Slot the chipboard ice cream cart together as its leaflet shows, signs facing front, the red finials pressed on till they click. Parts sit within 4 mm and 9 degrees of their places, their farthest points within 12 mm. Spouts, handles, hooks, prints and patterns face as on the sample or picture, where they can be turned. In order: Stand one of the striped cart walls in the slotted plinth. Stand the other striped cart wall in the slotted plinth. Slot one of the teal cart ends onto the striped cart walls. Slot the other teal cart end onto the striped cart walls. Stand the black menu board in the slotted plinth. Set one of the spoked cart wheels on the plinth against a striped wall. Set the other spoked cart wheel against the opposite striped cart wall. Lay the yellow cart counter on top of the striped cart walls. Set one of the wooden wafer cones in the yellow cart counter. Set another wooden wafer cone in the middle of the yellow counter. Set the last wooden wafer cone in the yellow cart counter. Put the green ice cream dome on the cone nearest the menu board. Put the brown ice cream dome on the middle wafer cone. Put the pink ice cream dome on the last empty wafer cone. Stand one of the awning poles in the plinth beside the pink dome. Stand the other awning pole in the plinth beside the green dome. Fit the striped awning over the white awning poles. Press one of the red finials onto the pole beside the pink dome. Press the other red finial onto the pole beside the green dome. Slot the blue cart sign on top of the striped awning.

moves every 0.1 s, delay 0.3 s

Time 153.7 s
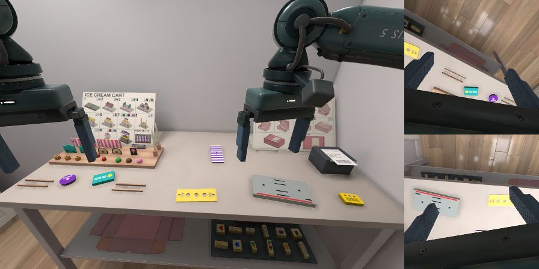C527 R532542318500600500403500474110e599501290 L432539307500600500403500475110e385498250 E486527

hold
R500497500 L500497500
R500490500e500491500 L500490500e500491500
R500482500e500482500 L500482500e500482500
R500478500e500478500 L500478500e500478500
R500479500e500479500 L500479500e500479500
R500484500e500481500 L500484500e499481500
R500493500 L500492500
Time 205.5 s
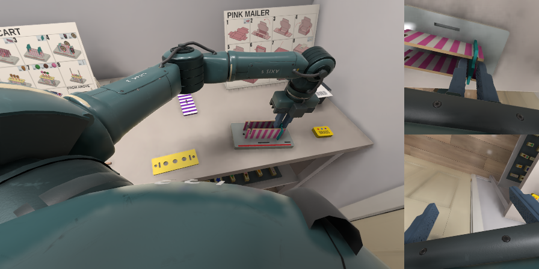C553 R608531254500600500432500574110e619506186 L561600340500600498600500503016e487545333 E531553

L470476500500493500500
L456487500500491501500
L448496499500490501500
L444501499499489500500
L444501499499488500500
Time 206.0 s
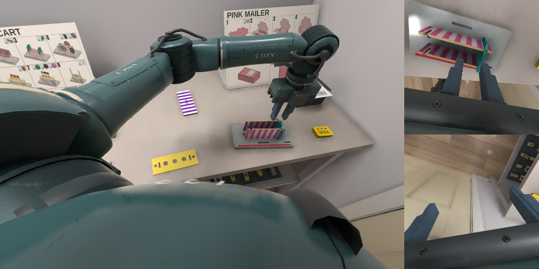C553 R608532254500600500432500574110e619506186 L555588340500600499600500509026e479540337 E531553

L445501499499488501500
L445501499499489501500
L445501499499489501500
L444501499499488501500
L445500499500488501500
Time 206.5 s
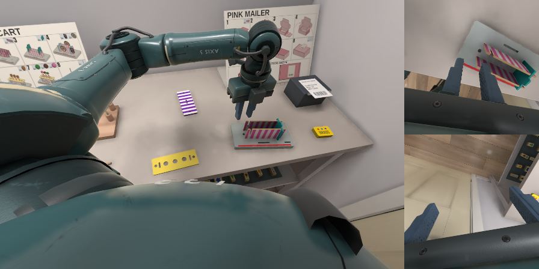C553 R608531254500600500432500574110e619506186 L526587340500600499595500530026e451542342 E531553

L445501499500489500500
L445501500499489500500
L445500500499488501500
L446500500499488501500
L446501500500488500500
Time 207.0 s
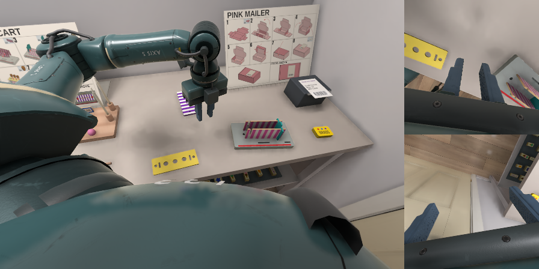C553 R608532254500600500432500574110e619506186 L495587339500600499587500549026e420541336 E531553

L446500500500489500500
L446500499500489501500
L446500500500488501500
L446501500500488500500
L445500500500489500500
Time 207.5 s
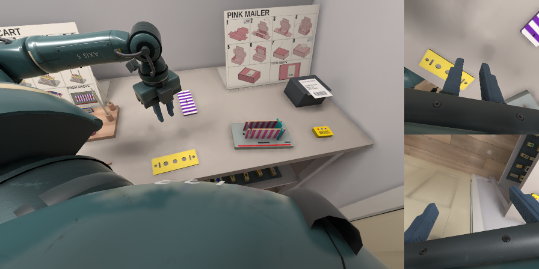C553 R608531254500600500432500574110e619506186 L465587339501600499574500567026e393535318 E531553

L445500501500489500500e481486453
L446501501499488500500
L446501501500488500500
L445500500500489501500
L445500500500489501500
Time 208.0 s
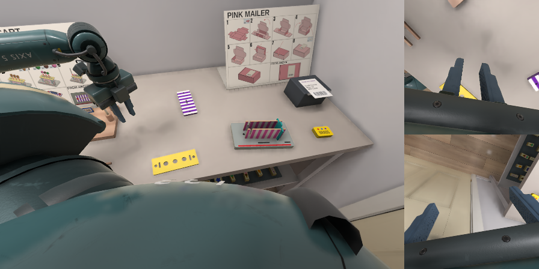C553 R608532254500600500432500574110e619506186 L435587339501600499558500581026e377525291 E531553

L445500501500488501500e497496472
L446501501500488501500
L445501501500489500500
L444500500500489500500
L445500501500488501500e500499490
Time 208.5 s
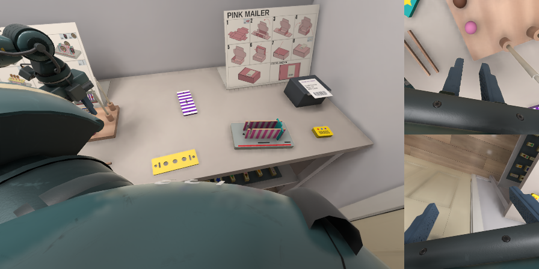C553 R608532254500600500432500574110e619506186 L405588339501600499538500592026e374520272 E531553

L446500501500488501500e500502495
L445500501500489501500e500502498
L445500501500489501500e499504504
L445501501500489501500
L445501501500489501500
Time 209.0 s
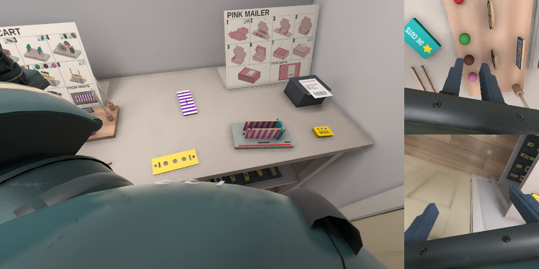C553 R608531254500600500432500574110e619506186 L374587339501600499517501599026e374518265 E531553

L445501501500488501500
L445500501501488501500
L449501501501488501500e501512525
L455504501500489501500e503514529
L468513502500493501500e503514529
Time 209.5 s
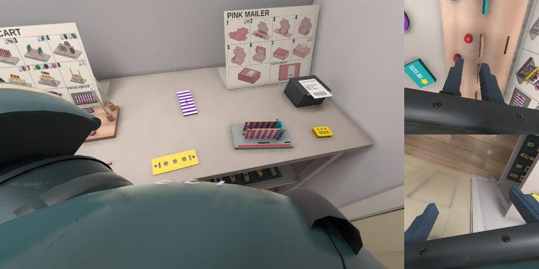C553 R608532254500600500432500574110e619506186 L344588339501600499495501600026e373521271 E531553

L479520502
L490515501
L497505501
hold
hold
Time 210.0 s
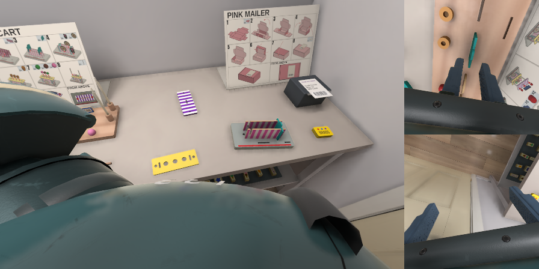C553 R608532254500600500432500574110e619506186 L324593338501600500480500598026e375528284 E531553

L501510499499499500489
L501519498
L501519499
L500514500500500501500
L500507500
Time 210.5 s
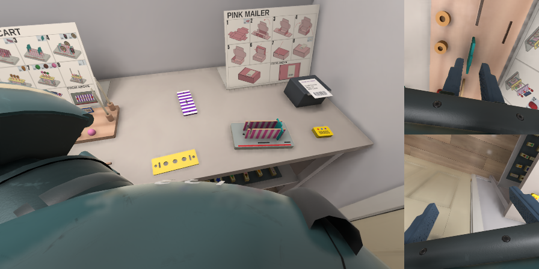C553 R608532254500600500432500574110e619506186 L323596338501600500480500598023e375529286 E531553

hold
hold
L500500500500500500485
hold
hold
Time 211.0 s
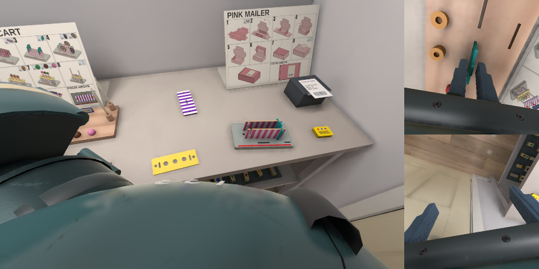C553 R608532254500600500432500574110e619506186 L323602338500600500480500598015e375531287 E531553

hold
L500498500
L500485500
L502471500
L512465499500502500500
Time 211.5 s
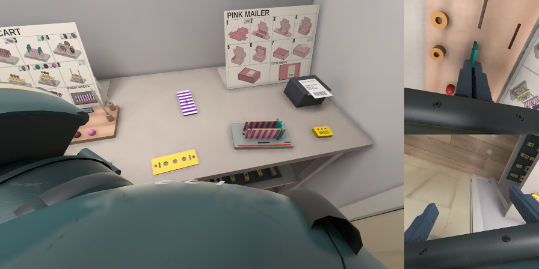C553 R608532254500600500432500574110e619506186 L323602338500600500480500598003e376531287 E531553

L524466499500504500500e495485472
L538478500500508499500e496487470
L548492500500512499500e498488470
L554498499500514499500e499489474
L557499499500514499500e500492478
